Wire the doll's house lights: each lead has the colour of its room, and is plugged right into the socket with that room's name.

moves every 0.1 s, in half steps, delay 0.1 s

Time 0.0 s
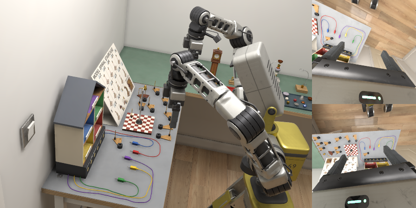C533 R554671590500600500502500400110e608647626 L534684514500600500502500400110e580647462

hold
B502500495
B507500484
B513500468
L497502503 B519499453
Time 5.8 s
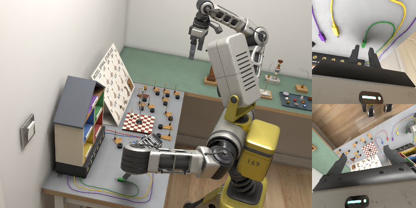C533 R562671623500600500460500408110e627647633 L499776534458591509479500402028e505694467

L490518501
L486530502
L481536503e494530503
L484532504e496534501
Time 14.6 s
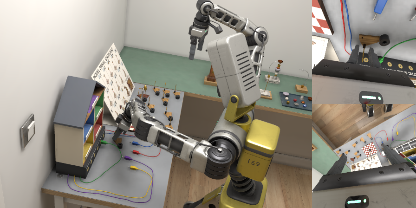C533 R562671623500600500460500408110e627647633 L481781603458591506485500401029e515711531

L500500500500500500500
hold
hold
hold
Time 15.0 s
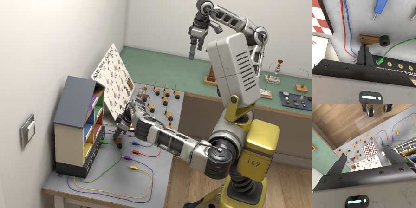C533 R562671623500600500460500408110e627647633 L481781603458591507485500401001e515711530

L507496505
L511492509e505490509
L514496512e508494512
L512504513e509504513
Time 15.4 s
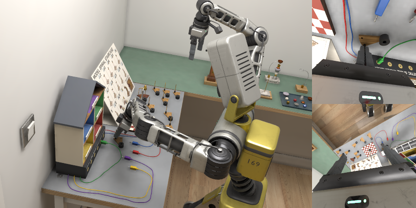C533 R562671623500600500460500408110e627647633 L483781603458591507485500401002e515710531

L508506509e507504507
hold
hold
hold
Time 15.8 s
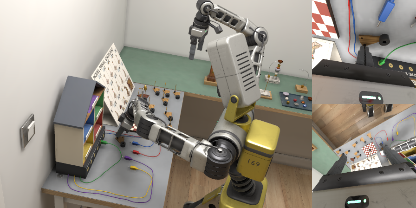C533 R562671623500600500460500408110e627647632 L484781605458591507485500401002e516711533

L500500500500500500527
hold
hold
hold
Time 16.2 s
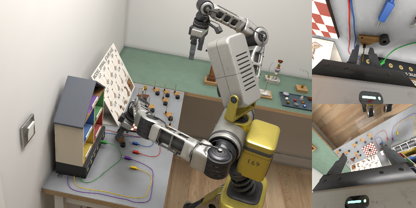C533 R562671623500600500460500408110e627647632 L484781605458591507485500401029e516711533

hold
L504492499
L511482498
L530474491500502500500
L550472487500504500500
L569482480500508500500
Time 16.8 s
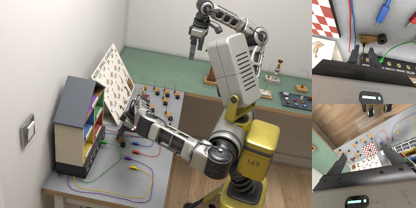C533 R562671623500600500460500408110e627647633 L488778604458591507484500401029e515708531

L580496475499508499500e489476483
L579504474499508499500e495478491
L569504478499508501500
L549502485500506500500
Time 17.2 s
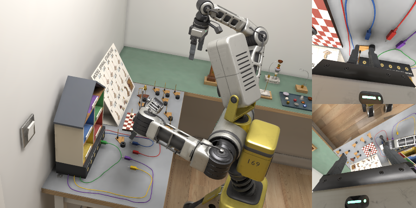C533 R562671623500600500460500408110e627647633 L504776599459591509478500402029e513702527

L530502491
L513500496499502499500
L504500499
hold
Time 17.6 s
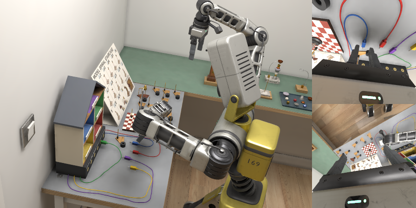C533 R562671623500600500460500408110e627647633 L511776597459591510475500403029e512701527

hold
L496510501500496500500
L491518502500494500500
L487530504500494500500
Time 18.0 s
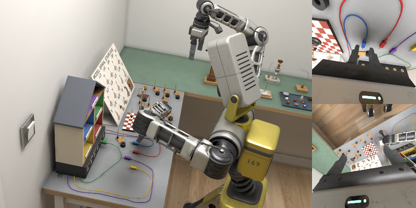C533 R562671623500600500460500408110e627647633 L510778597459591510477500403029e512702527

L483538505500496500500
L484534504
L489522502500498500500
L496510501
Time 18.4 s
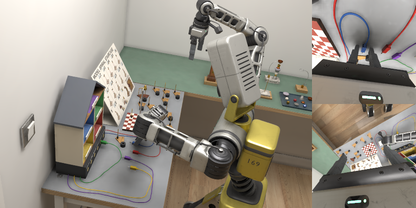C533 R562671623500600500460500408110e627647633 L507785598459591508479500402029e513707528

L499504501
hold
L500500500501500501471
hold
